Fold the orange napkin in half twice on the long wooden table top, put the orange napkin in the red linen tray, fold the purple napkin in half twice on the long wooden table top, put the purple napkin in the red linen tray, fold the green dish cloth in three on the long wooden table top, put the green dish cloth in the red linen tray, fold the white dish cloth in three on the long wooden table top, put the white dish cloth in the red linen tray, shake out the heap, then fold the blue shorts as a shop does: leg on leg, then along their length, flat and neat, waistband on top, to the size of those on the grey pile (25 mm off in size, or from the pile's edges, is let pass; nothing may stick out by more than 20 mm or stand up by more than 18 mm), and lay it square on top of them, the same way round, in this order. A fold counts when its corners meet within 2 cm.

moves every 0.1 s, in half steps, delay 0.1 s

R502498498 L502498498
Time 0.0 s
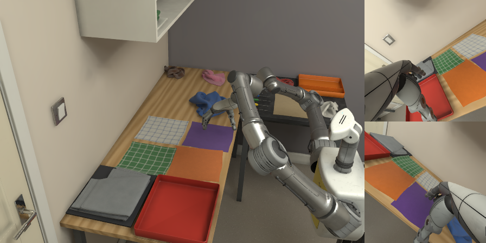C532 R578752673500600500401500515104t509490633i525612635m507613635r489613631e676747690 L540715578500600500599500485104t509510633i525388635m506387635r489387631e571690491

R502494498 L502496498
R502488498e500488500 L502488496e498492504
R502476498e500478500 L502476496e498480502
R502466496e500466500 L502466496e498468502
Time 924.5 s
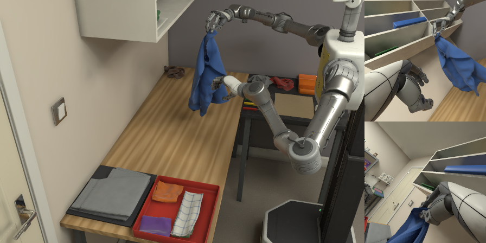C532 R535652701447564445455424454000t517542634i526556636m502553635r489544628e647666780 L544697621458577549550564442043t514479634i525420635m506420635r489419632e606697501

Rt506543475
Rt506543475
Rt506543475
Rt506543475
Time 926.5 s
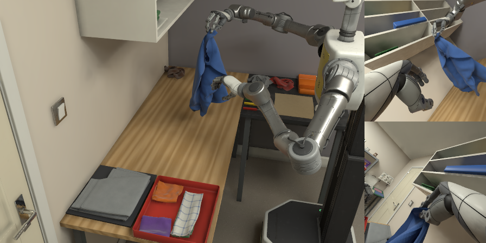C532 R535652701447564445455424454000t517542634i526556636m502553635r489544628e647666780 L544697621458577549550564442043t514479634i525420635m506420635r489419632e606697501

Rt506543475
Rt506543475
Rt506543475
Rt506543475
Rt506543475
Rt506543475
Rt506543475
Rt506543475
Rt506543475
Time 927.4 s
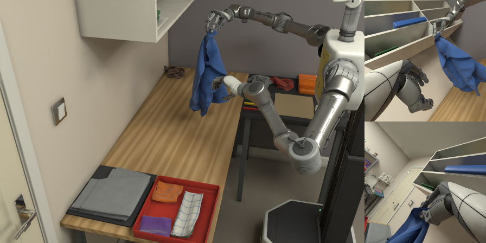C532 R535652701447564445455424454000t517542634i526556636m502553635r489544628e647666780 L544697621458577549550564442043t514479634i525420635m506420635r489419632e606697501

Rt506543475
Rt506543475
Rt506543475
Rt506543475
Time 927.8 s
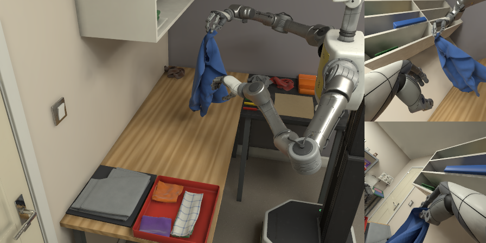C532 R535652701447564445455424454000t517542634i526556636m502553635r489544628e647666780 L544697621458577549550564442043t514479634i525420635m506420635r489419632e606697501

Rt506543475
Rt506543475
Rt506543475
Rt506543475
Rt506543475
Rt506543475
Rt506543475
Rt506543475
Rt506543475
Rt506543475
Rt506543475
Rt506543475
Rt506543475
Rt506543475
Rt506543475
Rt506543475
Rt506543475 L504498502t500502500i500498500m500498500r500498500
Rt506543475 L502496508502502502500m500497500r500497500
Rt506543475 L502492518506502504500t500502500i500498500
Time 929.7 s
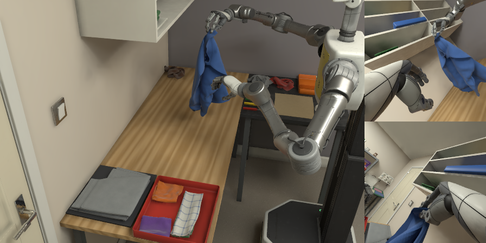C532 R535652701447564445455424454000t517542634i526556636m502553635r489544628e647666780 L544697622458576549550565442046t514480634i525418635m506418635r489417632e606697502

Rt506543475 L500490530510502508500
Rt506543475 L500488540512504510500
Rt506543475 L500486546514506510500
Rt506543475 L500484550516506512500
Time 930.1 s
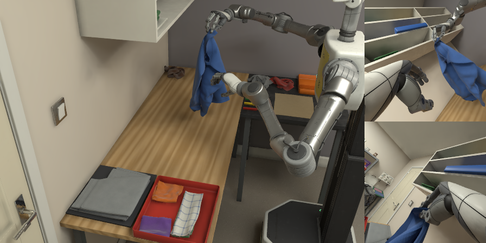C532 R535652701447565445455424454000t517542634i526556636m502553635r489544628e647666780 L543694630455569556544572447048t513481634i525417635m506417635r489416632e603707509

Rt506543475 L500484552516506512500
Rt506543475 L500486552516506512500
Rt506543475 L500486552516504512500
R504496498t506543475 L500486552516504512500
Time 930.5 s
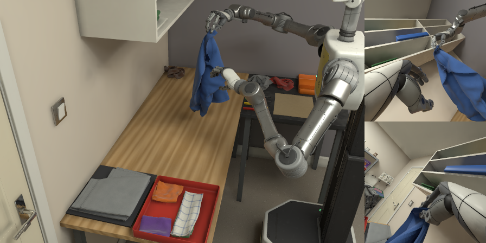C532 R535652701447565445455424454000t517542634i526556636m502553635r489544628e647666780 L542691642452558566535581454048t513481634i525417635m506417635r489416632e602720522

Rt506543475 L500484552516506512500
Rt506543475 L500484552516506512500
Rt506543475 L498484550518506512500
Rt506543475 L498486550518506512500
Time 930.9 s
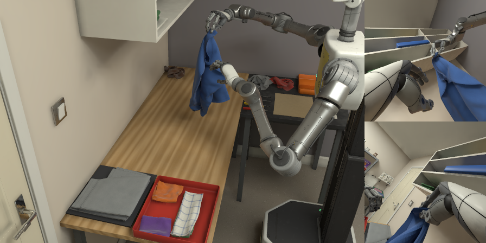C532 R535652701447564445455424454000t517542634i526556636m502553635r489544628e647666780 L542687654451546574526589463048t513481634i525417635m506417635r489416632e602731537

Rt506543475 L498486550516506512500
Rt506543475 L500486550516506512500
Rt506543475 L500486546516504512500
Rt506543475 L500488540514504510500
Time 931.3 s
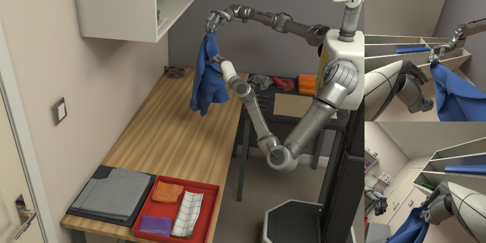C532 R535652701447564445455424454000t517542634i526556636m502553635r489544628e647666780 L541684665450533580517595472048t513481634i525417635m506417635r489416632e604739553

Rt506543475 L500490532510504506500
Rt506543475 L500492520508502504500
Rt506543475 L502494508
Rt506543475 L502496500502500502500
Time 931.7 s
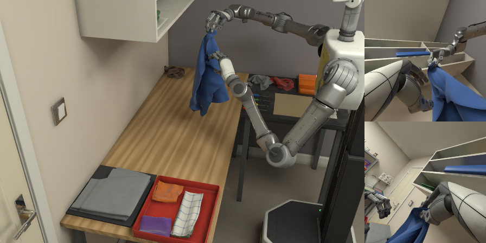C532 R535652702447564445455424454000t517542634i526556636m502553635r489544628e647666780 L541683670451526583514596477048t513481634i525417635m506417635r489416632e606741561

Rt506543475 L502498496
Rt506543475
Rt506543475
Rt506543475
Rt506543475 L502498496
Rt506543475 L502498494
